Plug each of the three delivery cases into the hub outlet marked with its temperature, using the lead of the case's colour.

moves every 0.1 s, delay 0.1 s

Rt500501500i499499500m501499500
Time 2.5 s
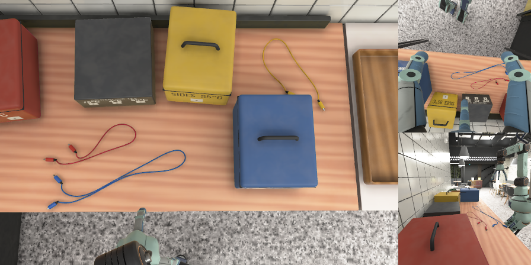C579 R467709222500600500409499541142t500418647i571541647m429541647e500626144

Rt500503500i495497501m505497501
Rt500521506i479488506m521488506
Rt500527506i479488505m521488505
Rt500524505i479488504m521488504
Rt500515501i479488501m521488501
Rt500510499i479488499m521488499
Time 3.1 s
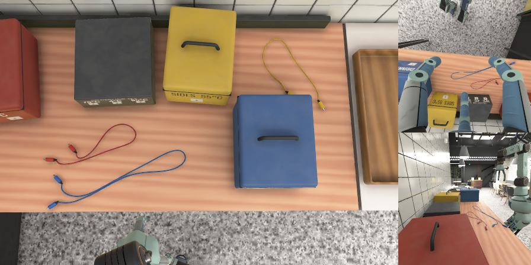C579 R467709222500600500409499541098t500444653i550529652m450529652e500626144

Rt500508499i481489498m521488498
Rt500510498i485492497m520488496
Rt500512496i489494496m520489494
Rt500512495i493496496m519489492
Rt500508496m519490490
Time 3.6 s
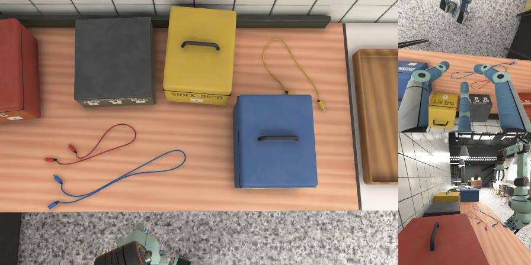C579 R467709222500600500409499541044t500460651i524514649m481511649e500626144

Rm517490489
Rm516491488
Rm515491486 B496503500
Rm514492485 B485509500
Rm511493486 B471517500
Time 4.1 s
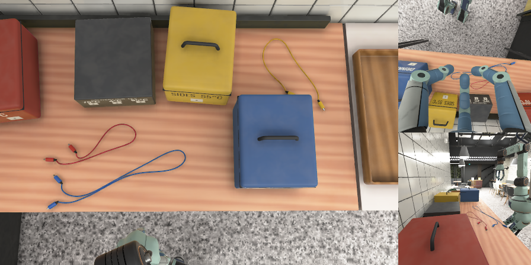C579 R467709222499600500409499541026t500468647i520512647m506496633e500626143

Rm508496488 B460524500
Rm504497490 B455527500
Rm502499492 B457526500
Rm501499492 B465521500
Rm501500493 B477514500
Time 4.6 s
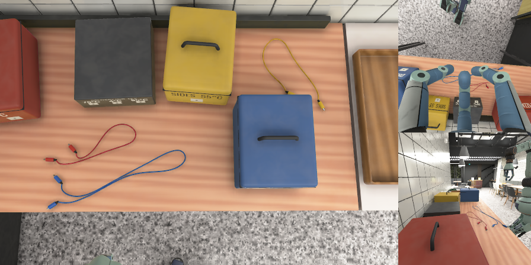C579 R446709208500600501409500541035t500468647i520512647m518489614e480626130

Rt500505497m501500493
Rt500504497m500500493
Rt500504497m500500493
Rt500503497m499500493
Rt500504497m499500493
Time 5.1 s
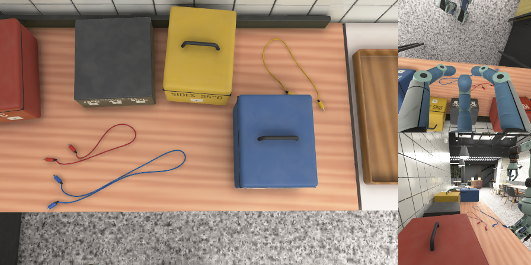C579 R442709205499600500409499541032t500472644i520512647m519489603e475626126

Rm499500494
hold
hold
hold
R498502501500501501500t500501499
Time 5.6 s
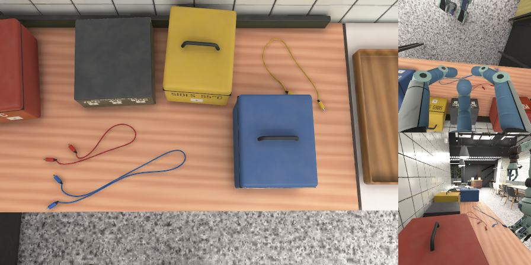C579 R442709205500600500409499541029t500476641i520512647m518489596e475626126

R492511508500508503500
R485521515501517506500
R481526519502523509500
R480526519502527511500
R480526518502529512500
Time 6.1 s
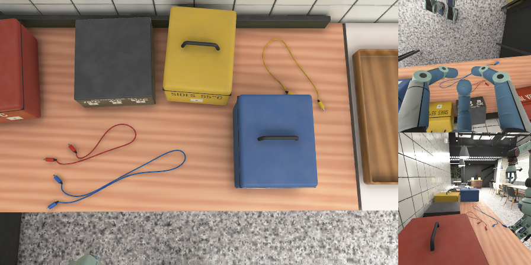C579 R436717210492600502420492560028t500477640i520512647m518489595e473627132

R479527519502529512500
R478528520501530511500
R478528520501530510500
R478529521501530511500
R477529520501529511500
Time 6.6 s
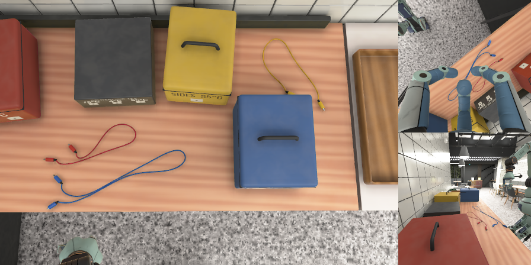C579 R423732221476596513466479592028t500477640i520512647m518489595e469629143

R477529520501529511500
R476529521501530511500
R477529521501530511500
R476529520502529512500
R476528520501528513500
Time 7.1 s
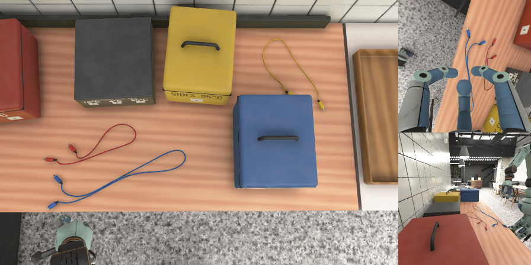C579 R411748233469590529524478594028t500477640i520512647m518489595e462634156

R477528520501528514500
R479527519503528514500
R478526517504528515500
R478525516504526516500
R479526516504525518500
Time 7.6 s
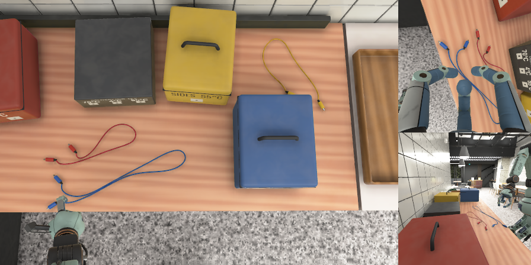C579 R399763244468581549573488568028t500477640i520512647m518489595e451643169

R484526514503521515500
R486525511502516512500
R492516506502509507500
hold
R500500500
